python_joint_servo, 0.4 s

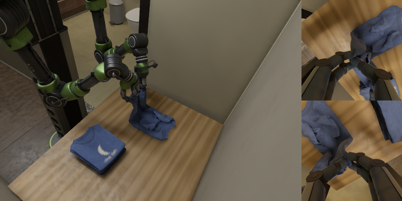R joints -28 7 126 19 -97 159, 440 8 193, 0 0 -100, -54 -84 0, 0, tips 0 -15 144, 12 -1 144, -12 -1 146. L joints -10 -1 136 16 -98 161, 435 128 194, 0 1 -100, 81 -59 0, 0, tips 0 6 145, 12 -5 147, -12 2 146. Torso joints 637. Base. Camera 820 -537 903, -29 62 -73, 85 51 9
right.servo_j([-0.482, 0.130, 2.191, 0.332, -1.686, 2.768])
right.gripper.move(0.000)
right.move_thumb(0.000, -0.015, 0.144)
right.move_index(0.012, -0.001, 0.144)
right.move_middle(-0.012, -0.001, 0.146)
left.servo_j([-0.177, -0.019, 2.375, 0.282, -1.703, 2.818])
left.gripper.move(0.000)
left.move_thumb(0.000, 0.006, 0.145)
left.move_index(0.012, -0.005, 0.147)
left.move_middle(-0.012, 0.002, 0.146)
torso.move(0.637)
base.move(0.000, 0.000, 0.000)

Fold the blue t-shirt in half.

right.servo_j([-0.410, 0.279, 1.962, 0.354, -1.659, 2.763])
right.move_thumb(0.000, -0.001, 0.137)
right.move_index(0.012, -0.011, 0.139)
right.move_middle(-0.012, -0.014, 0.139)
left.servo_j([-0.136, 0.155, 2.144, 0.313, -1.709, 2.794])
left.move_thumb(0.000, -0.012, 0.136)
left.move_index(0.012, 0.009, 0.140)
left.move_middle(-0.012, 0.014, 0.139)
